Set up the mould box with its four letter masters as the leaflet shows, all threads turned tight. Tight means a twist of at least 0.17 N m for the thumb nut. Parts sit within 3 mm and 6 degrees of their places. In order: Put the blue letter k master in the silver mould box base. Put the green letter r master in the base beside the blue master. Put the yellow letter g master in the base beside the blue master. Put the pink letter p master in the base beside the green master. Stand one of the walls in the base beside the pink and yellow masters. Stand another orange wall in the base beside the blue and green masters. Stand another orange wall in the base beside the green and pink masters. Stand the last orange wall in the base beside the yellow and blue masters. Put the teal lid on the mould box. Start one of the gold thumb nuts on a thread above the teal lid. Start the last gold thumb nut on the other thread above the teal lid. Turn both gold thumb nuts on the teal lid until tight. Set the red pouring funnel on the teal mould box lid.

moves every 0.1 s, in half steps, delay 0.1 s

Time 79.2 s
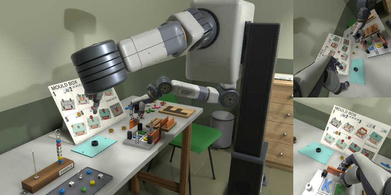C517 R486620547478594474413494549001t515538624i525554626m506555625r490542558l478542552e600593559 L451586494483598510503511401027t516482624i515424626m506457574r491460566l479461560e475526386

hold
R498502498502500498500
R496504498502502496500
R496504498
R498504498500502498500
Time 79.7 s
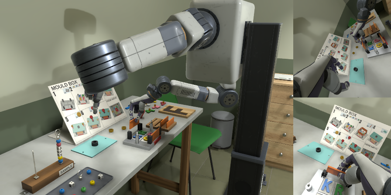C517 R486621547479595475413494549001t515538624i525554626m506555625r490542558l478542552e599593558 L451586494483598510503511401027t516482624i515424626m506457574r491460566l479461560e475526386

hold
hold
hold
R502502500
R502504500t501508498
